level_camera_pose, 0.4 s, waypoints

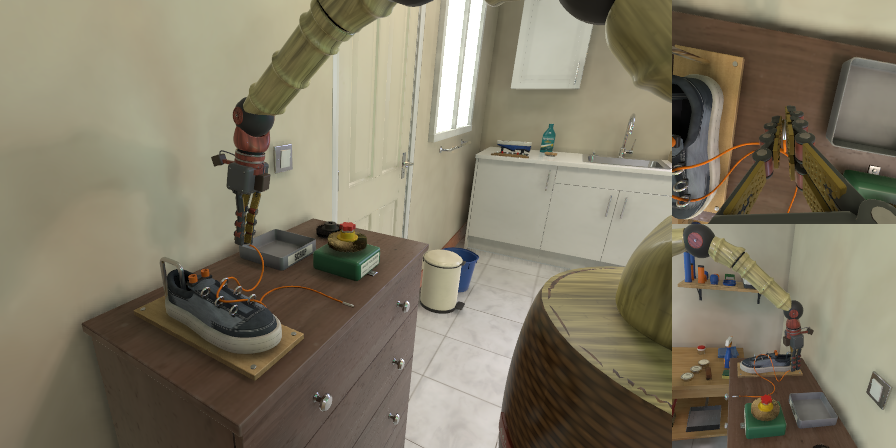R -218 318 802, -18 98 5, 33 1 94, 4. Base. Camera 440, 0 33 94, 100 -1 0
R445580451482598505533501594004 B500500500

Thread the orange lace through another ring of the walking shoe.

R444598454499600500537500593000
